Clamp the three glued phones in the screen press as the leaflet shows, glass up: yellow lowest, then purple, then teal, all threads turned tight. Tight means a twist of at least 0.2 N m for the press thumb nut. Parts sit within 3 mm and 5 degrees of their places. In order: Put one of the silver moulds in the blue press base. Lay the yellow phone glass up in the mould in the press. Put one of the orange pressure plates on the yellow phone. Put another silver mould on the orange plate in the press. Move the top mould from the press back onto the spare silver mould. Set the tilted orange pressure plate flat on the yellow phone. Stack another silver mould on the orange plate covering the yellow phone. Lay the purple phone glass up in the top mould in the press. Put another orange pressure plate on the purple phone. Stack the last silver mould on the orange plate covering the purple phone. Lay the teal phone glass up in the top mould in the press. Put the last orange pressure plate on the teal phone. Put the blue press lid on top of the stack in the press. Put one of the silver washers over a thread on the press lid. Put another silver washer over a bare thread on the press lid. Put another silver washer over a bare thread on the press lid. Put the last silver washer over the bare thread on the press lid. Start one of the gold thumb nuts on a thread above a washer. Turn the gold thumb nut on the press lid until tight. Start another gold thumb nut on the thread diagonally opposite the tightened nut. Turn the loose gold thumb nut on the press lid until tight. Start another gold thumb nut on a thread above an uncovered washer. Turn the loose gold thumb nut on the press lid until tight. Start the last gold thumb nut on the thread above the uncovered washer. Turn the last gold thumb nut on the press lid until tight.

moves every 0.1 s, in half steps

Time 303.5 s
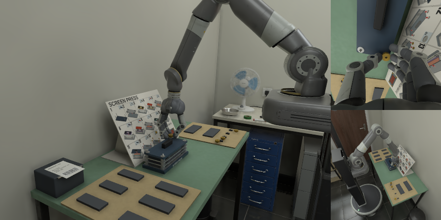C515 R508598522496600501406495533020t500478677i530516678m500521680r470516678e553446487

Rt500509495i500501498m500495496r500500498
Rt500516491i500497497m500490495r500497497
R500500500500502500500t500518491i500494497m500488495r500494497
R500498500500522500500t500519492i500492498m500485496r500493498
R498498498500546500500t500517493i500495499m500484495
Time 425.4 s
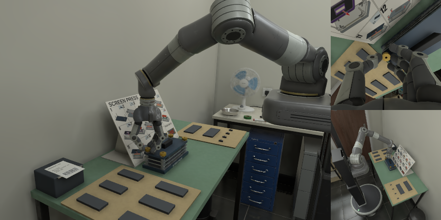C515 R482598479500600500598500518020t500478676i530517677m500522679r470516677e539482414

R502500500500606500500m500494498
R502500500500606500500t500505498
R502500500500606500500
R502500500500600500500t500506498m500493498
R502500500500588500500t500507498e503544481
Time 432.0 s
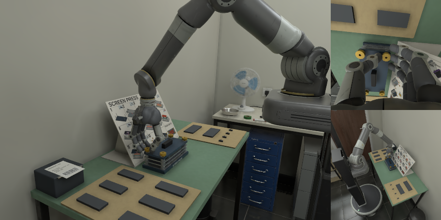C515 R482598479501600500418500557021t500478676i530518677m500522679r470518677e540460439

R500500500500612500500m500494498e496532446
R500500502502612500500t500505498m500493498r500501500
R500500502502612500500
R500500502500612502500i500501500
R500502502500612502500e499542454
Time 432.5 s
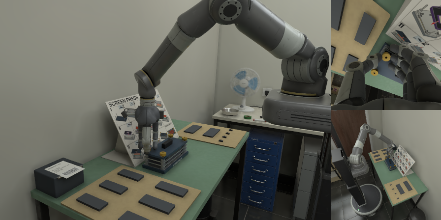C515 R482598479500600500513500599021t500478676i530519677m500522679r470519677e539469425

R502500502500610500500t500507498i500499500r500499500
R502500500500608500500i500499500
R502500500500606500500m500493498e500548460
R502500502500606500500
R502502500500606500500
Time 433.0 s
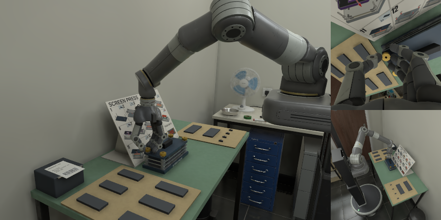C515 R482598479500600500593500538021t500478676i530518677m500522679r470518677e539482414

R502500500500606500500t500506498i500501500
R502500500500606498500m500494498r500501500
R502500500500606498500e502550475
R502500500500604500500t500505498
R502500500500594500500t500506498
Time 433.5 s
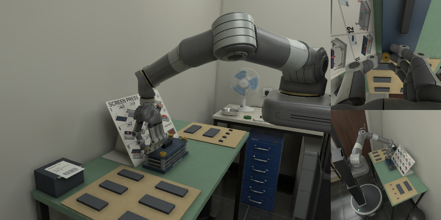C515 R482598479500600500580500440021t500478676i530519677m500522679r470519677e540495407

R502500500500578500500
R502500500500546500500t500508498i500499500m500493498r500499500
hold
hold
hold
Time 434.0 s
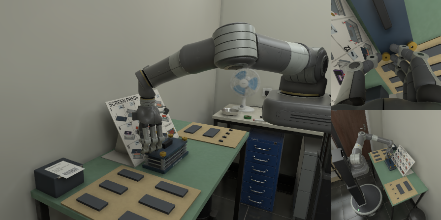C515 R482598479500600500552500415021t500478676i530518677m500522679r470518677e540499405

R502498498500480500500t500505498m500495498
R502496498500458500500t500502499m500498499e499482506
R502498498500430500500t500499500i500501500m500501500r500501500
R500498500500406500500t500498500i500503500m500503500r500503500
R500498500498396500500t500497500i500504500m500504500r500504500e497454521
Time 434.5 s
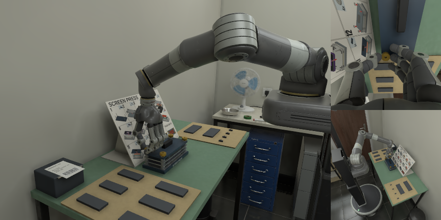C515 R482598479500600500587500450023t500476677i530519677m500522678r470519677e540493407

R500500500500392500500t500496500i500504500m500505500r500504500
R500500500500392500500m500503500r500503500
R500498500500392500500m500501500r500502500
R500498500500394500500i500502501m500499500r500502501
R500498500500394500500e500458530
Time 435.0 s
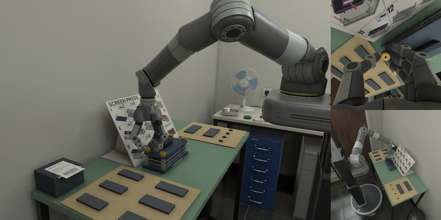C515 R482598479500600500587500550031t500472677i530523677m500526678r470523677e539479415

R500498500500394500500r500502501
R500500500500394500500t500501499r500501500
R500500500500394500500
R500498500500394500500
R500498500500394500500e502466540
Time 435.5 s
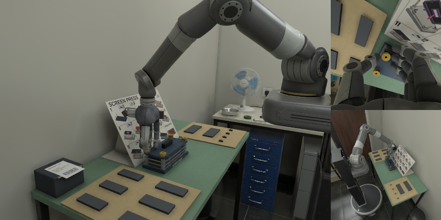C515 R482598479500600500501500600029t500473676i530524678m500526678r470525678e540468427

R500500500500394500500
R502500500500392500500
R502498502500394500500
R500498502500394498500
R500500500500394498500e502480544
